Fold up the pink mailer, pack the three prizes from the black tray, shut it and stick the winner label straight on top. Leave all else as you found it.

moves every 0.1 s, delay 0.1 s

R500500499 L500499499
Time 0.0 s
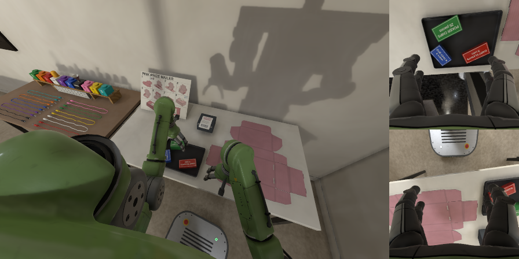C550 R532649299500600500409500541126t518426647i518574647m482574647r482426647e550614229 L472649351500600500591500459126t518574647i518426647m482426647r482574647e463613280 E525551

E490500
E466502
R500499499 E436503
E416504
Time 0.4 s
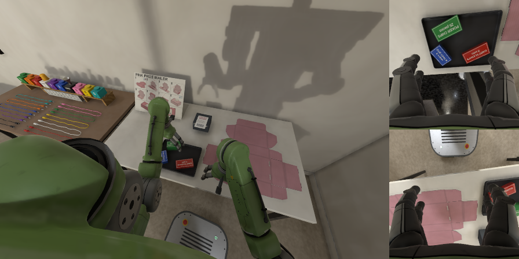C551 R527649301500600500406500534126t518426647i518574647m482574647r482426647e550614233 L463649349500600500594500466126t518574647i518426647m482426647r482574647e460612277 E520551

E416504
E439503
hold
hold
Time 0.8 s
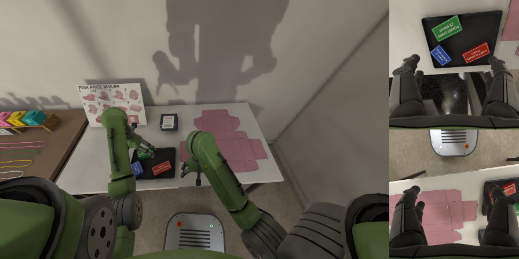C552 R505649306500600500400500503126t518426647i518574647m482574647r482426647e548614249 L428648331500600500600500497126t518574647i518426647m482426647r482574647e448612261 E502552

hold
hold
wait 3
R501496499e500497500 L501496499e500497500
R501489499e500490500 L500489499e500490500
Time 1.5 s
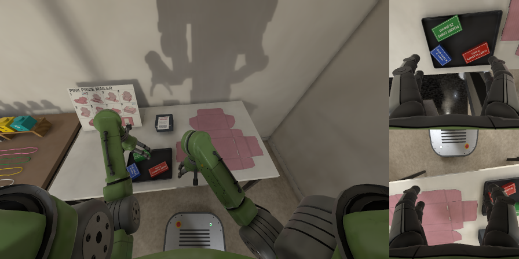C552 R503649306500600500400500500126t518426647i518574647m482574647r482426647e548614250 L426648329500600500600500500126t518574647i518426647m482426647r482574647e448612260 E500552

R500483499e500483500 L500483499e500484500
R500482499e500482500 L500482499e500482500
R500487499e500487500 L501486499e500487499
R501494499
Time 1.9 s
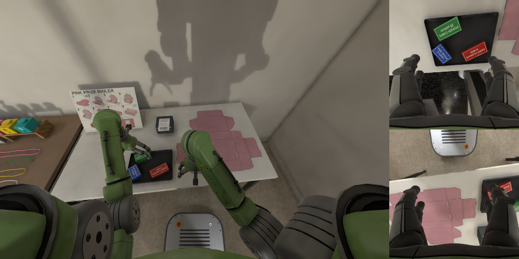C552 R503649306500600500400500500126t518426647i518574647m482574647r482426647e548614250 L425648329500600500600500500126t518574647i518426647m482426647r482574647e448612260 E500552

hold
hold
hold
hold
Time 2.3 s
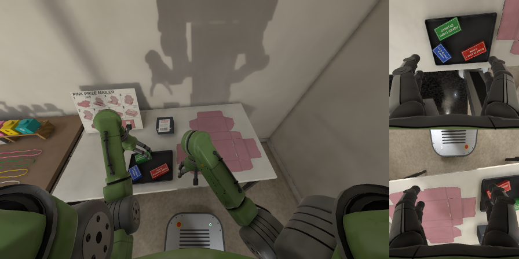C552 R503649306500600500400500500126t518426647i518574647m482574647r482426647e548614250 L426648329500600500600500500126t518574647i518426647m482426647r482574647e448612260 E500552

B500496501
B499486503
B497474505
B496463507
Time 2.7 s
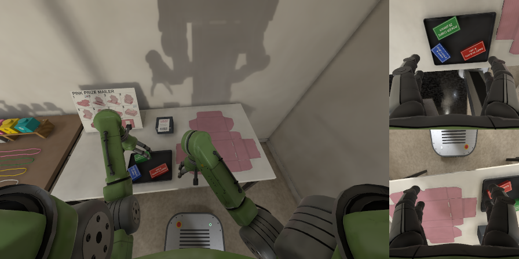C552 R504649306501600500400501500126t518426647i518574647m482574647r482426647e549614250 L427649329501600500600499500126t518574647i518426647m482426647r482574647e449612260 E500552

B495453509
B494445510
B494441511
R499500499 B494439512
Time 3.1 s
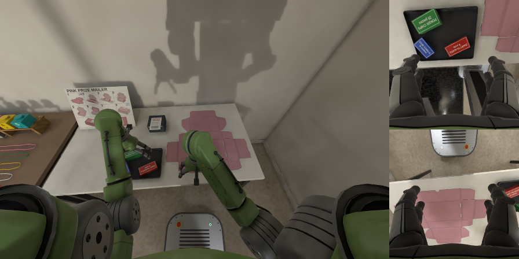C552 R503648306500600500400500500126t518426647i518574647m482574647r482426647e545614250 L426648329500600500600500500126t518574647i518426647m482426647r482574647e445612261 E500552

B494440512
B494443511
B495449510
B496456508
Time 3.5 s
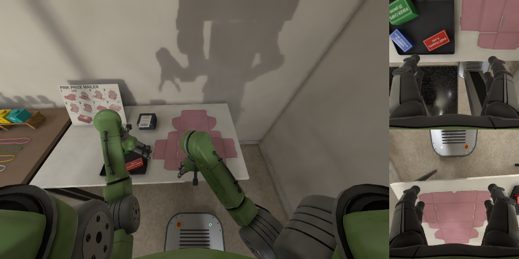C552 R502649306500600500400500500126t518426647i518574647m482574647r482426647e544614251 L425648329500600500600500500126t518574647i518426647m482426647r482574647e444612261 E500552

B496466506
B497478504
B499490502
L495501499
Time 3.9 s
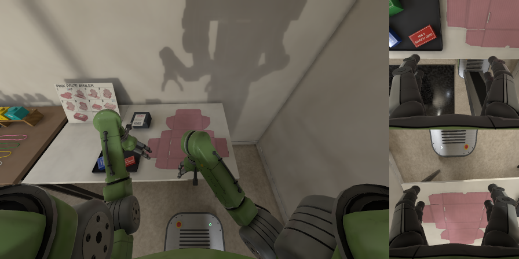C552 R501649306499600500400499500126t518426647i518574647m482574647r482426647e545614251 L424648329499600500600501500126t518574647i518426647m482426647r482574647e445612260 E500552

hold
hold
hold
hold
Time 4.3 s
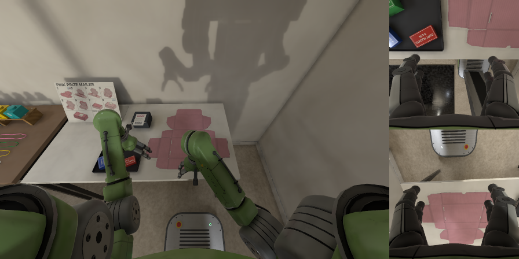C552 R503649306500600500400500500126t518426647i518574647m482574647r482426647e549614250 L426648329500600500600500500126t518574647i518426647m482426647r482574647e449612260 E500552

hold
hold
hold
hold
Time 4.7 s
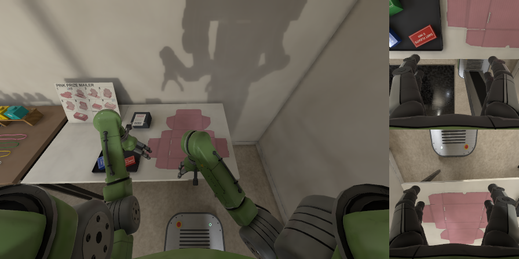C552 R502649306500600500400500500126t518426647i518574647m482574647r482426647e547614250 L425648329500600500600500500126t518574647i518426647m482426647r482574647e447612260 E500552

R508503514505498495500t500504500i500496500m500496500r500504500 L502501503500500499500t500495500i500505500m500505500r500495500
R518506530511497491500t500510500i500490500m500490500r500510500 L505502507
R524507542515496488500t500512500i500489500m500489500r500511500 L506502510500500498500t500495500i500505500m500505500r500495500
R526505549517495486500t500510500i500489500m500489500r500511500 L505502511t500497500i500504500m500504500r500496500
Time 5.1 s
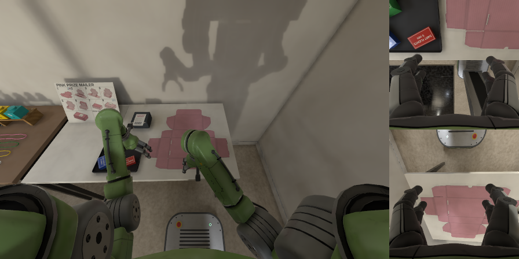C552 R508650315508599510400509497117t518433647i518566647m482566647r482434647e547615252 L427649331501600500600499500123t518569647i518431647m482431647r482569647e448612262 E500552

R524501553519494486500t500507500i500489500m500489500r500511500 L505503512500501498500t500497500i500505500m500505500r500495500
R521497554520493487500t500505500i500489500m500489500r500511500 L506504513501501497500t500497500i500504500m500504500r500496500
R517493555520492487500t500505500i500489500m500489500r500511500 L507504514501501497500t500497500i500504500m500504500r500496500
R514489555521491487500t500506500i500489500m500489500r500511500e495510509 L507504515501500497500t500497500i500504500m500504500r500496500
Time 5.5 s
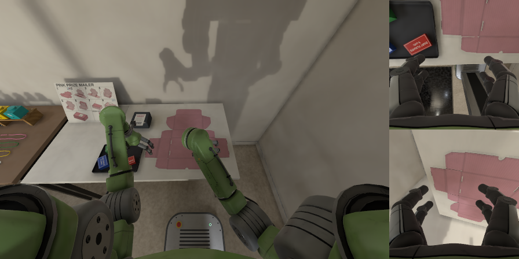C552 R518651339525589537405530493094t518443647i518553647m482553647r482447647e544622257 L429651337505600500600495499113t518565647i518436647m482436647r482564647e446612266 E500552

R510486555522490488500t500507500i500489500m500489500r500511500 L507504516501500497500t500497500i500504500m500504500r500496500
R505483554522489489500t500508500i500489500m500489500r500511500 L507504516501500497500t500497500i500504500m500504500r500496500
R500479554522488490500t500509500i500489500m500489500r500511500 L507504517501501497500t500497500i500504500m500504500r500496500
R496477553522487491500t500509500i500488500m500488500r500512500 L506504517501501497500t500497500i500504500m500504500r500496500
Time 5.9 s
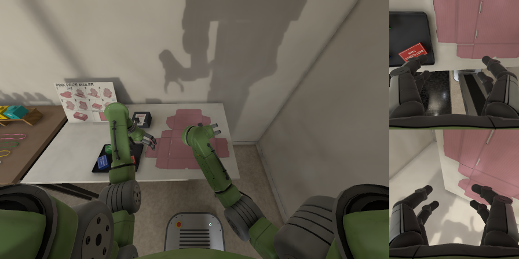C552 R521644364531569566413548491072t518452647i518540647m482540647r482460647e541626262 L432653344510600500600490499104t518561647i518441647m482441647r482559647e445612272 E500552

R492474550523486491500t500509500i500488500m500488500r500512500 L506504516501500497500t500497500i500504500m500504500r500496500
R490470546523486489500t500509500i500494500m500494500r500506500 L506504516501500497500t500497500i500504500m500504500r500496500e498495512
R494462540524487484500t500512499i500494499m500494499r500506499e499504505 L505504516501500497500t500496500i500504500m500504500r500496500e498493513
R496455534525488478500t500512499e499503507 L505503516501500497500t500496500i500504500m500504500r500496500
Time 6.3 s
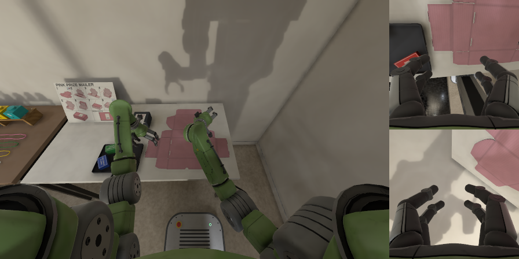C552 R518631387525539589424564493049t518464647i518529647m482529647r482471647e539630267 L435655352514599501599486498096t518557647i518446647m482446647r482554647e444611278 E500552

R491453529524488473500t500505499i500489498m500489498r500511498 L506504515501500497500t500496500i500504500m500504500r500496500
R482454526524486470500t500501500i500499500m500499500r500501500 L506504516502501497500t500497500i500505500m500505500r500495500
R471460522522482467500t500501500i500499500m500499500r500501500 L506504517502501498500t500497500i500505500m500505500r500495500
R461471517519480464500t500510498i500490497m500490497r500510497 L506504517501500498500t500497500i500505500m500505500r500495500
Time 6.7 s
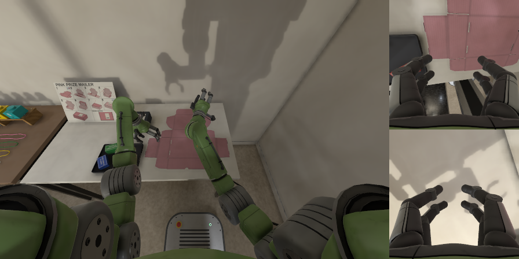C552 R511610400513498599456589508035t518471646i518523646m482523646r482477646e538630271 L437657360519598502598481497086t518553647i518451647m482451647r482549647e443610284 E500552

R454485512514479462500t500501501i500502501m500502501r500498501 L506504516501500497500t500496500i500505500m500505500r500495500
R452500508510478462500t500500501i500504501m500504501r500496501 L506504515502500497500t500496500i500505500m500505500r500495500
R458513505506480466500 L506504514502500497500t500496500i500505500m500505500r500495500
R465522502502483470500 L505504513502500498500t500496500i500505500m500505500r500495500
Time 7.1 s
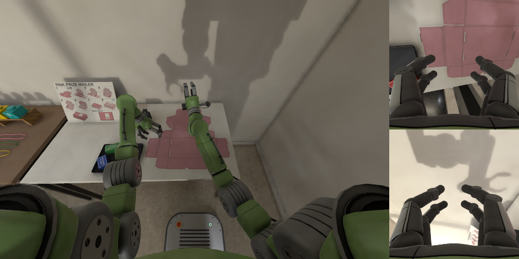C552 R491606405477482596505598519033t518474647i518523646m482523646r482477646e537628275 L440659367523597503597477497076t518548647i518456647m482456647r482544647e442610290 E500552

R470528500499484472500 L505503512502500498500t500496500i500505500m500505500r500495500
R476535499497485473500 L505504512502500498500t500496500i500505500m500505500r500495500
R481542498494486473500e498459516 L506504513502500498500t500496500i500505500m500505500r500495500e499502506
R487544496493487474500e498469516 L506504513501500498500t500495500i500505500m500505500r500495500e500503505
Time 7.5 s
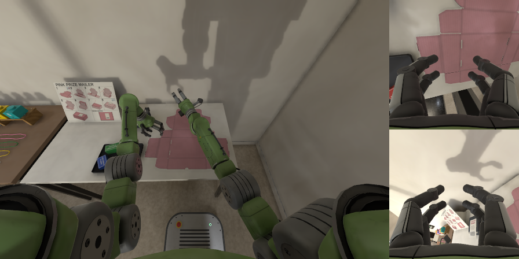C552 R478620406452499588540589522035t518474647i518525647m482525647r482475647e537612279 L442661373526596505597474496065t518543647i518462647m482462647r482538647e442610295 E500552

R494545495492489476500e498482514 L506505513501500498500t500495500i500505500m500505500r500495500
R499547494491490477500e499493514 L507506513502500498500t500495500i500505500m500505500r500495500
R506550494489491475500e499499513 L508505514503500497500t500495500i500505500m500505500r500495500e499497511
R514552492487492473500e500500512 L508506515503500497500t500495500i500505500m500505500r500495500e499494512
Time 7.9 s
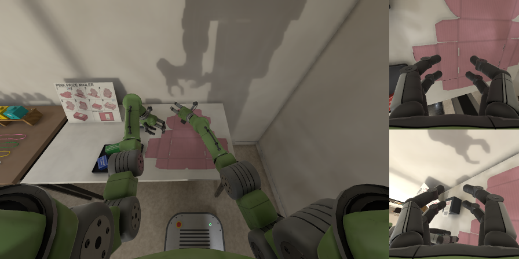C552 R475642404443529577566572521035t518474647i518525647m482525647r482475647e536604284 L444664379529595507596471495054t518537647i518468647m482468647r482532647e441611299 E500552

R522551491487493473500 L508507516503499498500t500495500i500505500m500505500r500495500e500497513
R528550489487494473500 L509508516503499498500t500495500i500505500m500505500r500494500e501501512
R533544489487495474500 L510508516503500497500t500494500i500505500m500505500r500495500
R533541484484496477500 L510510514503500498500t500494500i500505500m500505500r500495500
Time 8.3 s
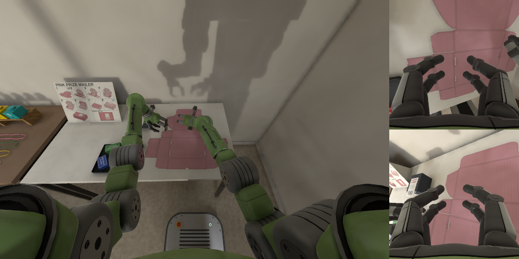C552 R485665399455564563588544518035t518474647i518525647m482525647r482475647e536604288 L448668387533594510594467495042t518531647i518473647m482473647r482526647e441609304 E500552

R523537474478496486500 L509511514504500498500t500494500i500505500m500505500r500495500
R513531466475496494500 L509512513505499498500t500494500i500505500m500505500r500494500
R504521466476496500500 L508513512506499498500t500494500i500505500m500505500r500495500
R499516473482496502500 L507513509506499498500t500494500i500505500m500505500r500494500
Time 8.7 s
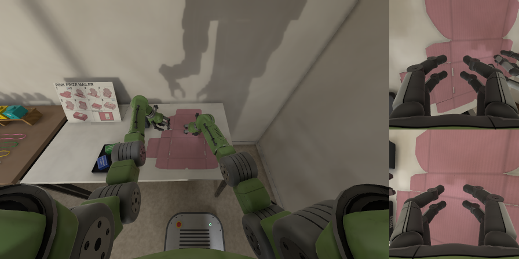C552 R494681387465587536594533512035t518474647i518525647m482525647r482475647e537605293 L452673394536592515593464493028t518523647i518479647m482479647r482520647e442609307 E500552

R498517485491498502500 L506512506505500499500t500494500i500506500m500506500r500494500
R499519494 L506512502505500500500t500494500i500506500m500506500r500494500
R500518498499500501500 L506509499505499500500t500494500i500506500m500506500r500494500
R500516499 L505506498t500494500i500506500m500506500r500494500
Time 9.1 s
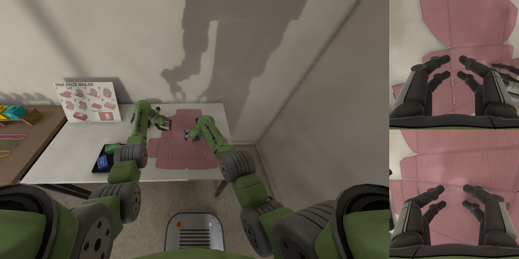C552 R494689382463590524593536509035t518474647i518525647m482525647r482475647e537606296 L454679396538590522593464491014t518516647i518486647m482486647r482514647e443613307 E500552

R500515499 L502502498t500494500i500506500m500506500r500494500
R500516498 L500500499501500500500t500494500i500506500m500506500r500494500
R499514497m500507504 Lt500494500i500506500m500506500r500495500
Rm500511506 Lt500498499i500503499m500503499r500497499
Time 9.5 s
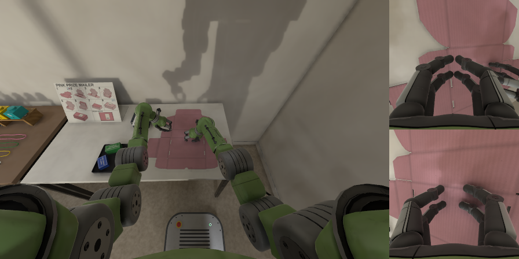C552 R494693384463590524593536510035t518474647i518525647m482516642r482475647e536608299 L455680397537589524593464490000t518508647i518492647m482492647r482507647e443615306 E500552

Rm500514507 Lt500491496i500513494m500514494r500486494
Rm500517507 Lt500483491i500525486m500525486r500475486
Rm500519508 L500500500t500486493i500520489m500521489r500479489
R498511496m500521508 Lt500494497i500509496m500510495r500490495
R504511496m500523508e503510496 Lt500498499i500504499m500505498r500495498
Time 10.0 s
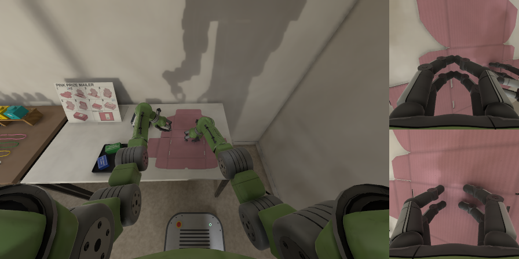C552 R494693384463590524593535510035t518474647i518525647m482516642r482475647e536607300 L455680397538589524593464490000t518506646i518495646m482495647r482505647e443615306 E500552

R512512496m500525508e507516493 Lm500504498e500500501
R518511496m500529508e510518491 Li500504498e500498501
R521510496m500535508e510517491 Lr500495497e500497501
R523510495m500539507 Lt500498498
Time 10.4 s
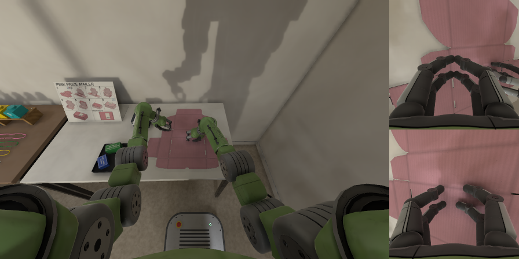C552 R498693383463590524593536509035t518474647i518525646m482511643r482475647e539610298 L455680397538589524593464490000t518507647i518494647m482493647r482506647e444614306 E500552

R524510495m500542506
R523510495m500544506 Li500504498
R521511496m500546505 Lm500504498r500495498
R514509495m500547504 Lt500497499
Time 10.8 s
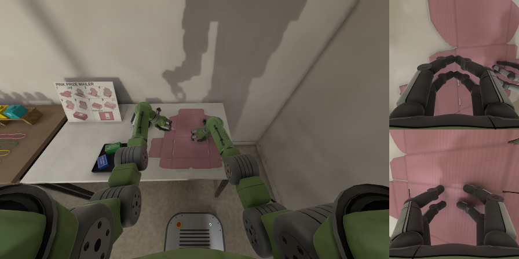C552 R506692384462589524593537509035t518474647i518525647m482513644r482475647e543612296 L455679397538589524593464490000t518507646i518495646m482493647r482506646e443614306 E500552

R505506495m500549503 Lr500496498
R501506495m500548502
Rm500546501 Lm500504498
hold
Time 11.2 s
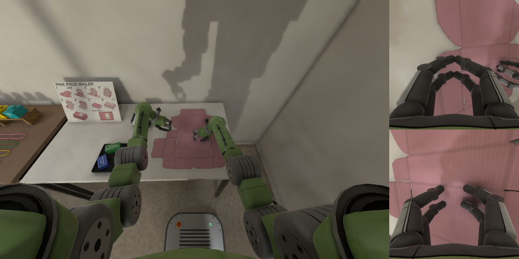C552 R509691383462589524593537509035t518474647i518525647m482523645r482475647e544612295 L455679397538589524593464490000t518507646i518495646m482493646r482506646e443614306 E500552

hold
R501497497t500502500i500499500m500528503r500502500e500504497 L512503500
R503486500t500505500i500495500m500505503r500505500e501502497 L523505500
R519486510t500505500m500496500e507503505 L528506499e507501500
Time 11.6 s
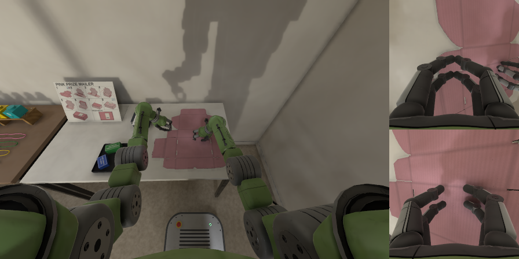C552 R509689383463590524593536509034t518475647i518525647m482533647r482475647e544612295 L457680397538589524593464490000t518507646i518494646m482493646r482506646e444614306 E500552

R538488519501499501500t500505500i500495500m500496498r500505500 L527504499500499500500
R548492522501498500500t500505500i500495500m500496498r500505500 L526505498
R550494522t500505500i500495500m500494499r500505500 L526505498t500498499
R550495521t500505500i500495500m500495500r500505500 L525506498i500503498
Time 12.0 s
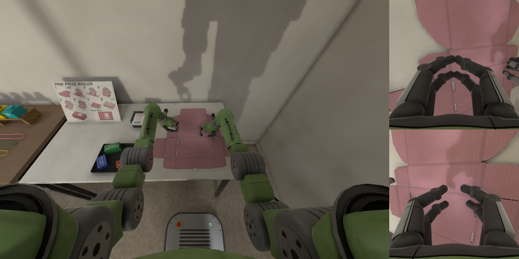C552 R522684389462590523593536511022t518481647i518519647m482533647r482481647e548610299 L468682396537590524593464491000t518507646i518494646m482493646r482506646e449614305 E500552

R550497518t500505500i500495500m500495500r500505500 L525506498
R546502510t500505500i500495500m500495500r500505500 L526506498m500503498
R541505503t500505500i500495500m500495500r500505500 L524506498500499500500i500503499
R534505499t500505500i500495500m500495500r500505500 L514508498
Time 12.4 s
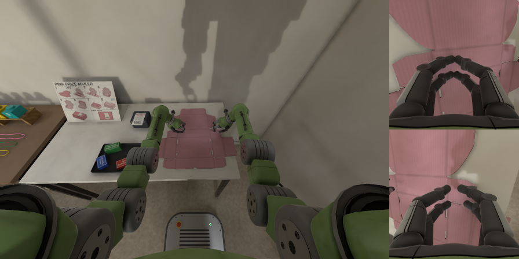C552 R543684397462589523592537511010t518488647i518513647m482527647r482487647e558606308 L479685396537590524593464491000t518507646i518494646m482493646r482506646e454615304 E500552

R525504499t500505500i500495500m500495500r500505500 L504511498r500497498
R510510499t500505500i500495500m500495500r500505500 L500514499
R498516499t500504500i500495500m500495500r500505500 L499515499
R494517498m500495500 L499514499
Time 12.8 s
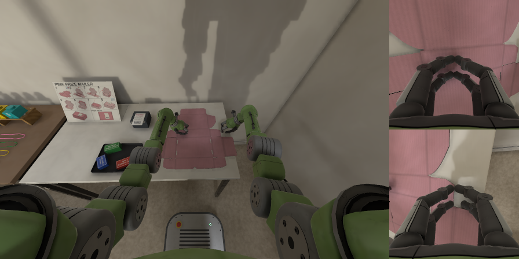C552 R554687398462589524592536511000t518494647i518508647m482521647r482492647e563605311 L483690396537590524593464492000t518507646i518494646m482493646r482506646e455616306 E500552

R496512498m500495500 L499514498
R498507498m500496501 L500513497
Rm500498501e499513499 L501512497500500500500t500497499
Rm500498502e499513498 Lm500498502
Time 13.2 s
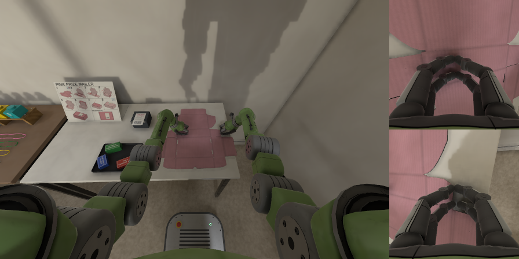C552 R553692399462589524593536511000t518494648i518507648m482512645r482496647e563607314 L483692398537589525593464492000t518507646i518494646m482497643r482509646e455615309 E500552

R498504500m500499502e499509498 Lr500494499e501503499
Rm500499502e499507499
Rm500498501
Rm500497501 Lm500497502r500495499
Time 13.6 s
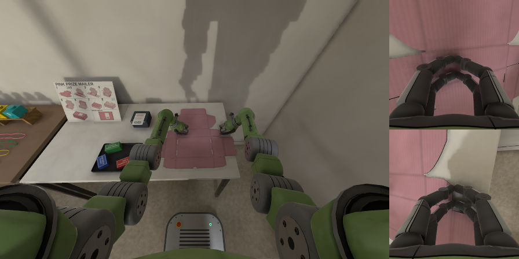C552 R553692399462590524593536511000t518494648i518507648m482508645r482495647e563609313 L482692398538589525593463492000t518507646i518494646m482498643r482509646e455614309 E500552

R497503500500499500500m500497501 L502514497
R495503501t500504498i500494498m500499500r500505498 L502516497
R487504501t500505498i500493497m500498499r500506498 Lt500498499r500495499
R480504500m500498499r500505498
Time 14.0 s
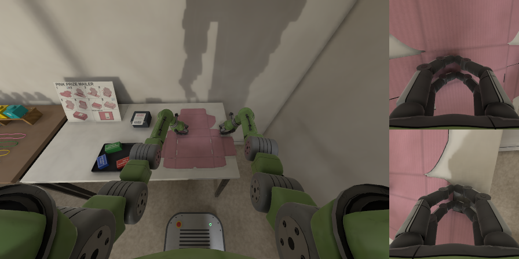C551 R552692400462590524593536512000t518494647i518507648m482507646r482496646e563609314 L482692399538589525593463492000t518507646i518494646m482498642r482510645e455614310 E500552

R484503500t500505498i500493497
R490502500m500494498r500505498 L502516497m500496502
R493499500t500506498i500492497 L502516497
R493495500t500505498i500493497m500490497 Lr500496500
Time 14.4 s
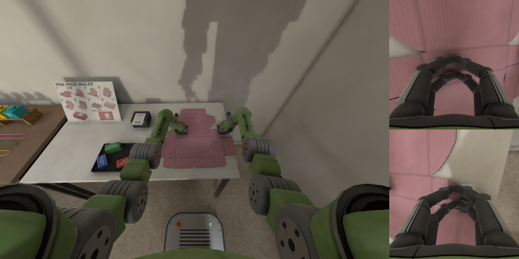C551 R548691399463590523593535512000t518495647i518507647m482514648r482499645e560609314 L482692399537589524593463492000t518507646i518494646m482497642r482509645e455614311 E500552

R493489501 Lm500496503r500496500
R492484501
R487481501e495499494
R483479500t500504497i500494497e493499494 Le501508496
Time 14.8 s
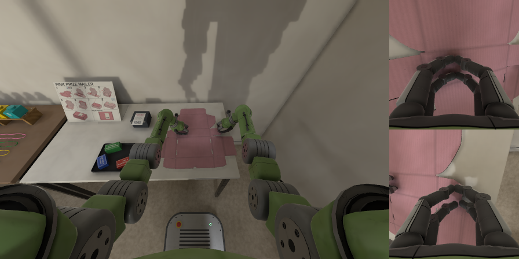C552 R546685399463590524593535512000t518495647i518507648m482518649r482501645e559609311 L482692399538589524593463492000t518507646i518494646m482497641r482510644e455614310 E500552

R476479500m500484495e491498495 Lr500496500
R470481500e488499495
R464488499t500504498 Li500504498r500497500
R460498499t500503498 Lm500495503
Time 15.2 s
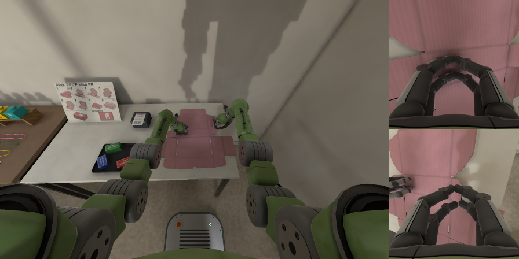C551 R538675400464590524593534512000t518495647i518507647m482513647r482500645e555608310 L482693399537589525593463492000t518507646i518494646m482497641r482509644e454615311 E500552

R461508498m500493499
R465513497t500503498i500495497m500498500r500506497 Li500504499
R470518497499500501500i500495498m500501501
R475523498i500496498r500508496
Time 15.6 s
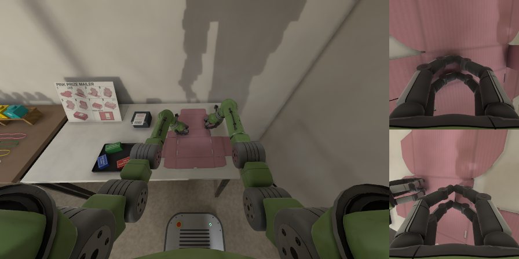C552 R523676399463590524593536512000t518494646i518506646m482503643r482492648e550608308 L483693399538589524592463492000t518507646i518494646m482498641r482511644e455615310 E500552

R481524499
R487523500
R493522500 Lr500496501
R497519501
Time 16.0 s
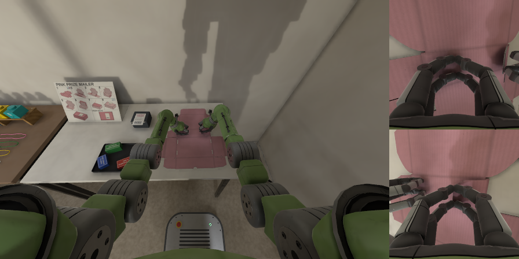C552 R515686398462590523592536512000t518494646i518506646m482506645r482494647e546610310 L483693399538589524592463492000t518507646i518494646m482498640r482511644e455615310 E500552

R501517501 L502512496
R503516501 L502508496
R505517500i500496498 L502495496e501508490
R505521499 L499481496
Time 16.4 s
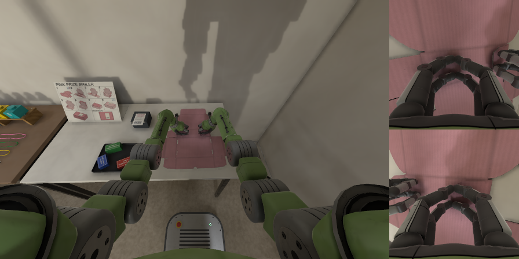C552 R515691399461589523592537512000t518494646i518506646m482502643r482489647e545611312 L483693398538589524593463492000t518507646i518494646m482496642r482509645e455615310 E500552

R504521497 L482472500501499500500
Rt500503498 L463477501m500501500r500497499
L449488501t500499500i500499500m500495502r500503501
Rt500502499m500504503r500515498 L444498501
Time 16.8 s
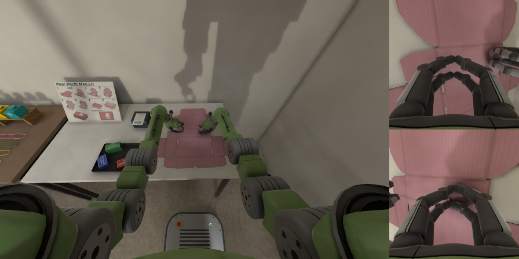C551 R516691400460589523592538512000t518494646i518507646m482500642r482487647e546610314 L472683397537589526593463493000t518507646i518494646m482492644r482507645e452616306 E500552

L448505501m500497502r500502502
L455510501t500499500i500501500r500500501
Ri500497499r500515497 L464511501t500499500r500498500
L473509501m500502500r500496500
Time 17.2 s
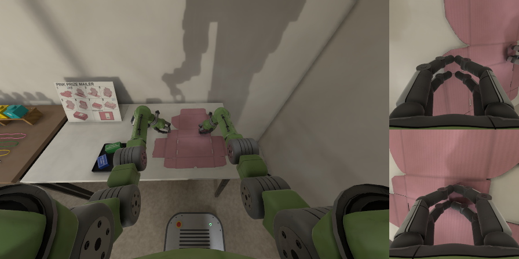C551 R516691400460589523592538512000t518493646i518506646m482500642r482487647e546610314 L451684397538589525593463492000t518507646i518493647m482488646r482509647e442614307 E500552

L486505501t500502500i500499500m500503500
L496503501m500503500r500497500
L501502502m500504500
Lt500501500m500504500
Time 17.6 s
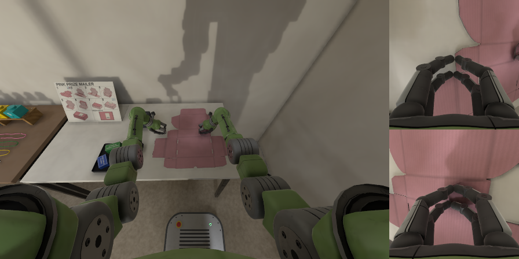C551 R516691400460589523592538512000t518494646i518507646m482500642r482487647e546610314 L445686396538589525593463493001t518509646i518492647m482491647r482506647e439614308 E500552

Lt500497498i500506497m500505497r500494497
Lt500488494i500519490m500517490r500481490
L501502503t500480489i500529482m500527482r500471481
L502503504i500526484
